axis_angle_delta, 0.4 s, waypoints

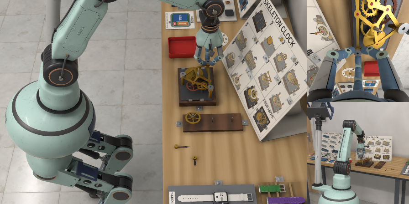R 475 53 84, 0 0 -100, -85 53 0, 17, tips 0 -17 147, 14 9 147, -13 9 147. Base. Camera 302 -1231 1315, -2 66 -75, 100 -2 -4

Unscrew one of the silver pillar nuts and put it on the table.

position: 0.0 0.0 0.0; rotation: 0.00 0.00 -1.00 28.7; gripper: 2.5; thumb: 0.0 -0.5 0.0; index: 0.3 0.1 0.0; middle: -0.4 0.3 0.0
base: 0.0 0.0 0.0
